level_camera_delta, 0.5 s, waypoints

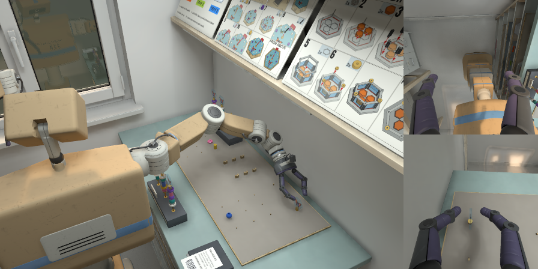R 322 914 929, 34 56 -76, -91 0 -41, 37, tips 0 -27 146, 0 27 147. L -690 680 1047, 0 100 0, 91 0 42, 126, tips 0 75 146, 0 -74 147. Base. Camera 1001, -3 56 83, 100 5 0

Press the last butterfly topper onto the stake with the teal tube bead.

R500518500500500500483t500509500i500491500 L500500500500500500500 B500500500
